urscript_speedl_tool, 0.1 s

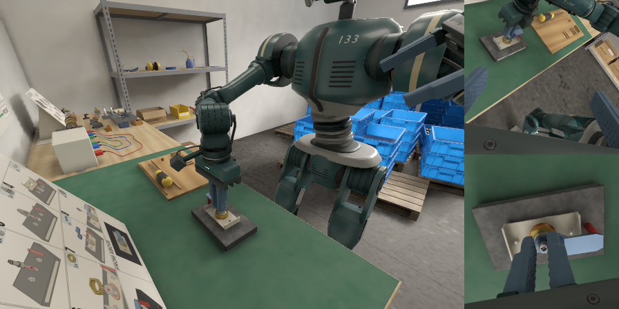R -44 317 412, -2 100 1, -66 -2 75, 13. L 269 38 355, -74 55 38, 22 -34 91, 110. Base. Camera 388, -1 42 91, 100 3 0

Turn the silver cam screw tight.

speedl(in_tool([0.000, -0.019, 0.000, -0.02, -0.01, -2.07]), a=5) # right
rq_move(224) # right
speedl(in_tool([0.000, 0.000, 0.000, 0.00, 0.00, 0.00]), a=5) # left
rq_move(0) # left
set_base([0.000, 0.000, 0.00])
